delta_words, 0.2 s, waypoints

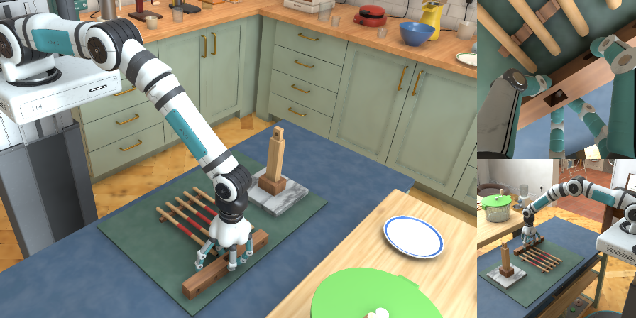R 13 812 712, 0 100 0, 71 0 -71, 30, tips 0 -24 146, 70 -24 147, 12 19 148, -12 19 148, -78 -26 147. Base. Camera 857, 3 57 82, 100 -5 0

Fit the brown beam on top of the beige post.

R right 2 up 28 away 4 tipaway 0 close 14t500512494i497503501m496492496r507486493l500502500 B500499500
